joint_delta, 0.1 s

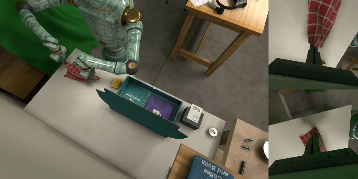R joints 104 38 -105 112 116 -93 12, 455 -148 881, -1 0 -100, -100 1 1, 2. L joints 83 30 -77 106 117 -120 25, 468 106 882, 0 0 -100, -100 0 0, 2. Torso joints 265. Base. Camera 792 599 1864, -36 -17 -92, -46 89 2

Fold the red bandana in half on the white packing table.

R527501505503537482503499 L534503497504546491513503
